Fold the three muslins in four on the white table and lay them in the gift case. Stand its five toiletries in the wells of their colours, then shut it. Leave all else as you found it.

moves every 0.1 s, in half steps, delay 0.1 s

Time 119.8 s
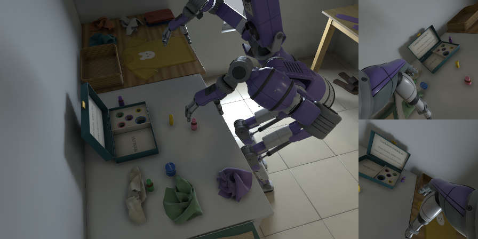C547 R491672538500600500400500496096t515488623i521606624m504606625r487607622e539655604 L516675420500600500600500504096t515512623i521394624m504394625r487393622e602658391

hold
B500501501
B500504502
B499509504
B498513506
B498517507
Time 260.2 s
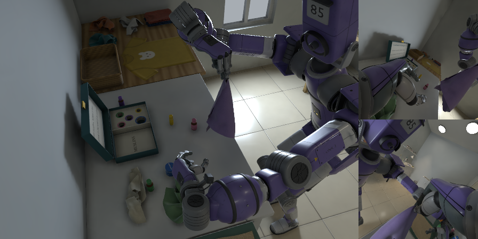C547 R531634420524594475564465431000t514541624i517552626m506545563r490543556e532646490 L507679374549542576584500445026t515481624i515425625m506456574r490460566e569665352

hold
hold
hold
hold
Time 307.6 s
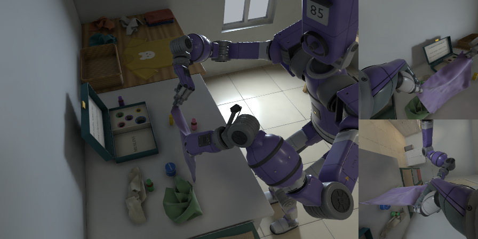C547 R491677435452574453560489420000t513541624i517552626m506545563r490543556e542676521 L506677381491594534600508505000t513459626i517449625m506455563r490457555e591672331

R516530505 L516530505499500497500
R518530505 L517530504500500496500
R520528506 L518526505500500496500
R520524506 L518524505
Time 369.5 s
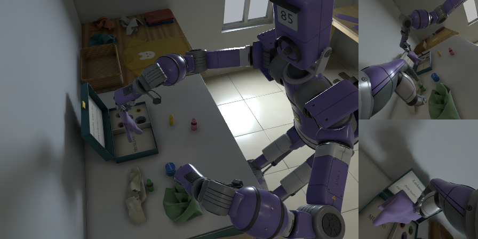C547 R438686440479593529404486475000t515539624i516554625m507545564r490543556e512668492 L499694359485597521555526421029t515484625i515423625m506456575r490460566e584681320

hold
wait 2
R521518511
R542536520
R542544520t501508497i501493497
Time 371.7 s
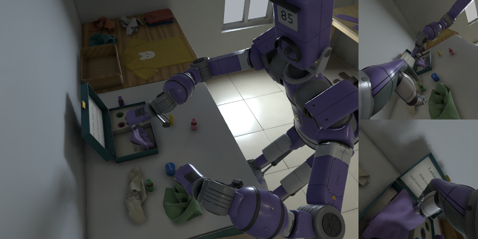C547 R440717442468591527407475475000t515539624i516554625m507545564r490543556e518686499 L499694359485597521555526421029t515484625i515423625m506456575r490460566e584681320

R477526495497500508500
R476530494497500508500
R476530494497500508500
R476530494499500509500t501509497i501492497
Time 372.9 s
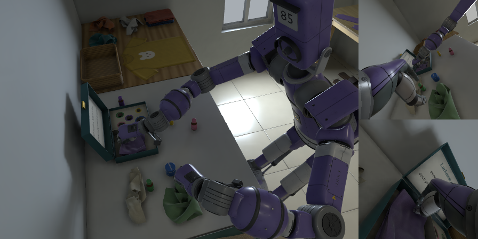C547 R426735438455586524411461476000t515539624i516554625m507545563r490543556e520693489 L499694359485597521555526421029t515484625i515423625m506456575r490460566e584681320

R499504502499500502500
R500500500
hold
hold
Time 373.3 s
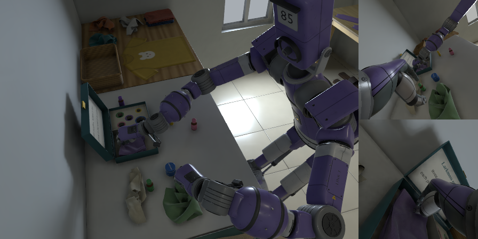C547 R425737438454586523412460476000t515540624i516554625m507545564r490543556e520693488 L499694359485597521555526421029t515484625i515423625m506456575r490460566e584681320

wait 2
Rr500500501
Rt501504498i501497498m500500502r500499503
Rt500495500i499505500m500497504r500499505
Rt500489500i499511500m499499505r500499505
Rt500488500i499511500m499500504r500499506
Ri499507500m500500503r500499505
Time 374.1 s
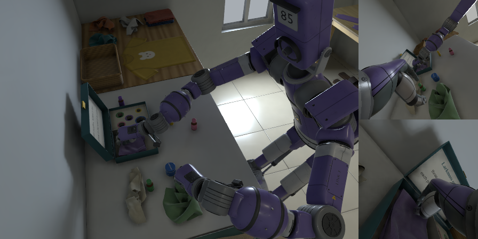C547 R425737438455586523412460476001t515535624i516559625m507543568r490542561e520693488 L499694359485597521555526421029t515484625i515423625m506456575r490460566e584681320

Rt500497500m500500502
Rm500500502
Rm500500502
Rm500500502
R500498500m500500502
hold
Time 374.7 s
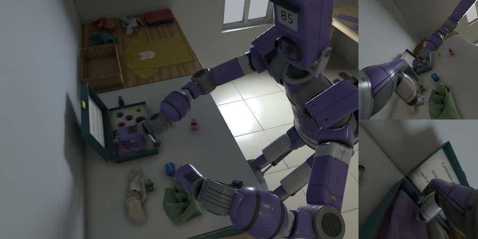C547 R425737438455586523412460476012t515528624i515566625m506543572r490541566e520693488 L499694359485597521555526421029t515484625i515423625m506456575r490460566e584681320

R500496500m500501501
R500490500499498497500
R501484503496498495500
R502474504493498493500
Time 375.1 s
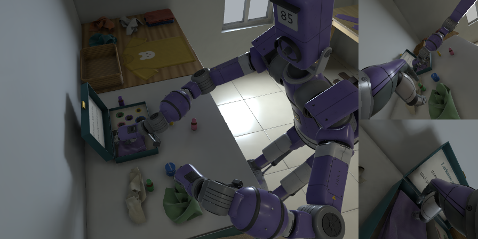C547 R426736438455586523411460476012t515528624i515566625m507544574r490541566e520693489 L499694359485597521555526421029t515484625i515423625m506456575r490460566e584681320

R505466503494496491500
R505460503495496492500
R508460503494494491500
R512458508493488488500
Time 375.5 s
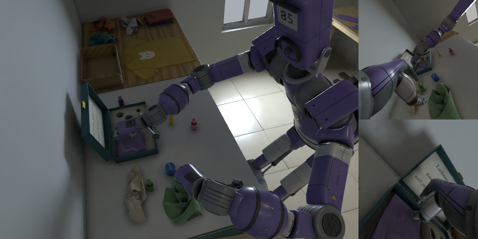C547 R427729438459590518410464475013t515528624i515566625m507544574r490541566e519690492 L499694359485596521555526421029t515484625i515423625m506456575r490460566e584681320

R513454513490478486500
R517450518488474485500
R521446523489474484500e503460559
R524444525489472484500
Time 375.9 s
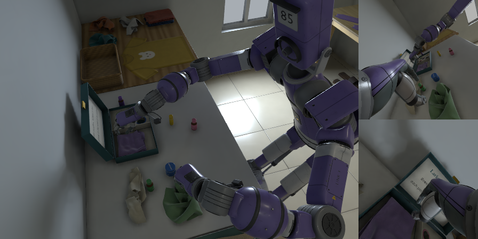C547 R430719441467594506411471465013t515528624i515566625m507544574r490541566e519685502 L499694359485596521555526421029t515484625i515423625m506456575r490460566e584681320

R526448529489474484500
R528450530488474485500
R528454530488474485500
R526460529489474484500
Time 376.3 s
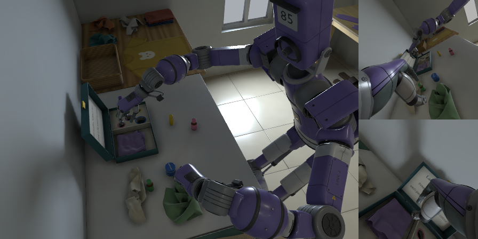C547 R436707446477597493417477450013t515528624i515566625m507544574r490541566e520677514 L499694359485596521555526421029t515484625i515423625m506456575r490460566e584681320

R526462529489472484500
R529466528488472485500
R529468528488474485500
R531472530489474484500
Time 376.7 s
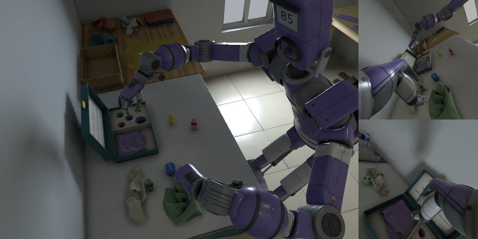C547 R443699452491598482426481435013t515528624i515566625m507544574r490541566e523673520 L499694359485596521555526421029t515484625i515423625m506456575r490460566e584681320

R533474531489472484500
R534476532491472485500
R531480530490476486500
R520488517494486491500
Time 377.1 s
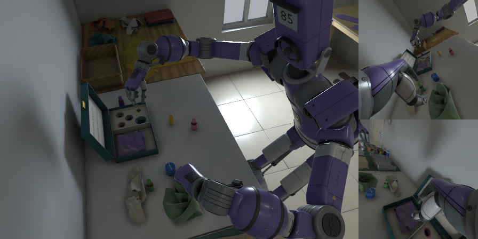C547 R451693458506596474439483423013t515528624i515566625m507544574r490541566e524671523 L499694359485596521555526421029t515484625i515423625m506456575r490460566e584681320

R506498506
hold
hold
R492524495498512506500
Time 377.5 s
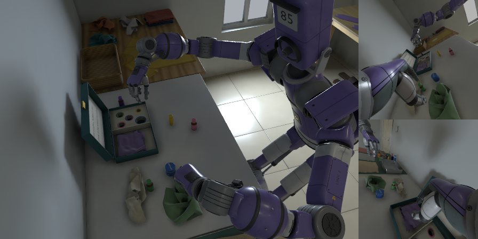C547 R454691460511595472443483419013t515528624i515566625m507544574r490541566e524671523 L499694359485597521555526421029t515484625i515423625m506456575r490460566e584681320

R484550492500524512500e523518524
R481558493499530513500
R481556493497532515500
R482558491499532516500
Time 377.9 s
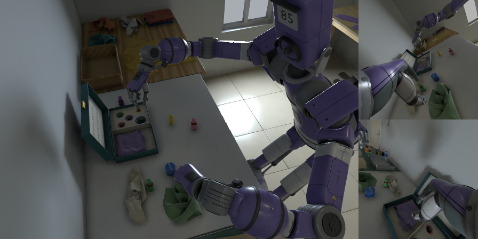C547 R450699459501595470434478428013t515528624i515566625m507544574r490541566e527674527 L499694359485596521555526421029t515484625i515423625m506456575r490460566e584681320

R483554489499530516500
R480552490500528514500
R482554488506530513500
R483550486509530513500
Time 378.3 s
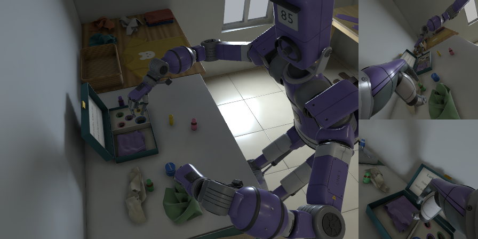C547 R445711457483595472422470445013t515528624i515566625m507544574r490541566e531680529 L499694359485597521555526421029t515484625i515423625m506456575r490460566e584681320

R483548486509530513500
R483548486507530514500
R483544489507528512500
R490528493505518508500
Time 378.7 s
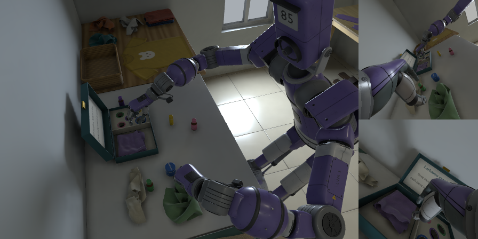C547 R441722454469594482415465462013t515528624i515566625m507544574r490541566e531687524 L499694359485597521555526421029t515484625i515423625m506456575r490460566e584681320

hold
R500500500502502501500
hold
hold
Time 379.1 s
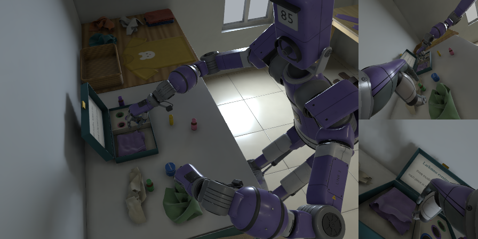C547 R440726454465593487413463468013t515528624i515566625m507544574r490541566e531692521 L499694359485597521555526421029t515484625i515423625m506456575r490460566e584681320

R504480483503488499500t500496500i500503500 L483506496500488500500t500497500i500503500
R510460466507476497500i500504500 L467514493500474500500t500495500i500505500
R512454460509470497500e475458498 L459518493500468500500t500495500i500505500
R512458460509470497500 L459518493500468500500t500495499i500504499m500500499
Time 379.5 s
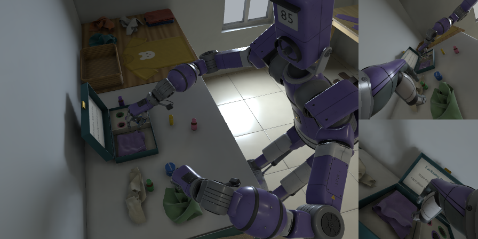C547 R441721450467593486416464460017t515525624i515568625m507544574r490541566e529689521 L495695358483597520562526426026t515481625i515425625m506456575r490460566e584681320

R512464460508472495500 L461518494500470500500t500499500i500501500m499500500
R511470457508472495500 L463520495500470500500t500497500i500503500
R510476454507470497500 L462522497499470502500t500501500i500500501
R512484453507472497500 L462522497499470502500
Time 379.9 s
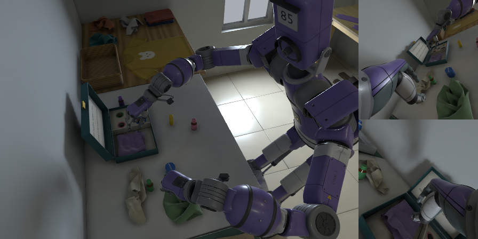C547 R444713441472595486426470440018t515524624i515570625m507544574r490541566e524682518 L486699356480597516578526443020t515478624i515429625m506457574r490460566e582683322

R510490454508472498500 L463524498500470500500i500499500m501500500
R512498453509472501500 L464526496500468500500
R512502453508472503500 L466526497499468502500
R510504452508472505500 L467528500499470502500
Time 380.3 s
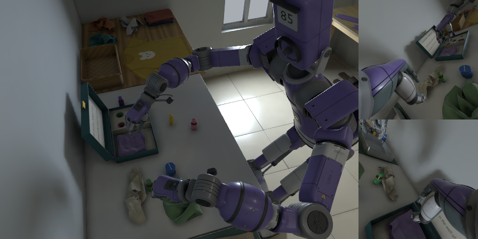C547 R446711430476596486441474423018t515524624i515570625m507544574r490541566e520679511 L478705355477597511589526463021t515478624i515428625m506457574r490460566e579685324

R508508451507472507500 L466530502499470502500
R508514448507472507500 L465534503500470500500
R504520446510472507500e485496452 L465534503500470500500
R504522446510472507500 L466534504499468502500
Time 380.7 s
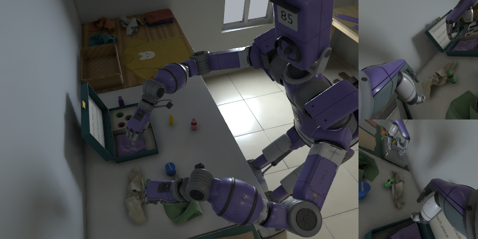C547 R448713419474596487460477411018t515524624i515570625m507544574r490541566e517679503 L470711355475597505595526484021t515478624i515428625m507457574r490460566e575689329

R505526444507472507500 L468536505497468501500
R505530448507476507500 L472536506498472499500
R502520468504484505500 L483522504500482500500
R500506488 L494506501
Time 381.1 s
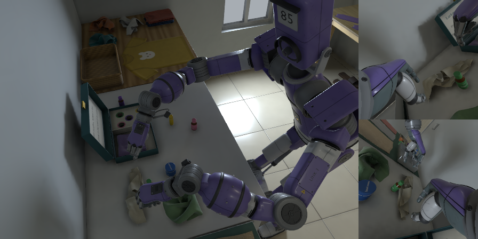C547 R449719407472595488481482404018t515524624i515570625m507544574r490541566e515680491 L463719356475597499597525506021t515478624i515428625m507457574r490460566e569694336

R500500500500500500500
L500500500
hold
R500500504 L498502503 B500500502
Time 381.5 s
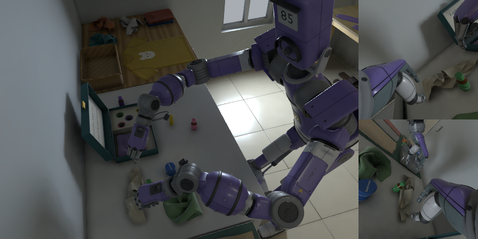C547 R449720406472595488483483403018t515524624i515570625m507544574r490541566e514680489 L462720356474597498596526509021t515478624i515428625m507457574r490460566e569695337

R500500512500502500500 L496500509500502500500 B501500504
R500500519500504500500 L494500517500504500500 B501500507
R498500525500504500500 L492500523500504500500e490494505 B502500510
R499500531500506500500 L490500530500506500500 B503500513
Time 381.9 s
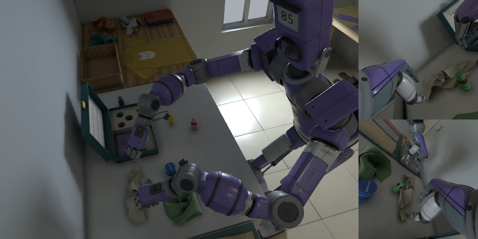C547 R449720406472595488483483403018t515524624i515570625m507544574r490541566e514680490 L462720356474597498596526509021t515478624i515428625m507457574r490460566e568695337

R501500536500506500500 L490500534500506500500 B503499515
R499502542500506500500 L488500537500506500500 B503499516
R498500547500508500500 L486498543500508500500 B503500518
R500500548500508500500 L485500545500508500500 B504500520
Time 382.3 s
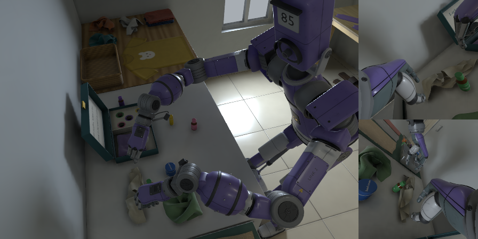C547 R449720406472595488483482403018t515524624i515570625m507544574r490541566e512681493 L462720357474597498596526509021t515478624i515428625m507457574r490460566e569694337

R502500549500508500500e508494546 L486502548500508500500 B504499522
R499500554501508498500 L485500550500510500500 B505499522
R499500557501508498500 L485500550500510500500 B505500522
R500500552500510500500 L483500549500508500500 B504500522
